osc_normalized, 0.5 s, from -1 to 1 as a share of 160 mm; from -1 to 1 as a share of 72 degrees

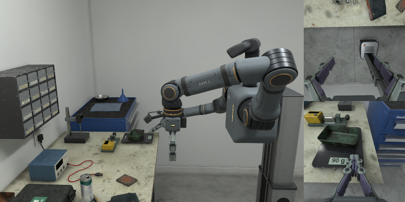R 551 -611 47, 82 0 -57, 0 -100 -1, 0. L 402 336 339, 0 0 -100, 0 -100 0, 106. Camera 407 1204 767, 7 -96 -26, -100 -7 -2

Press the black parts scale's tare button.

[-0.001, 0.002, -0.022, 0.000, 0.000, 0.000, 1.00, -0.003, 0.001, 0.000, 0.000, 0.000, 0.000, -1.00]
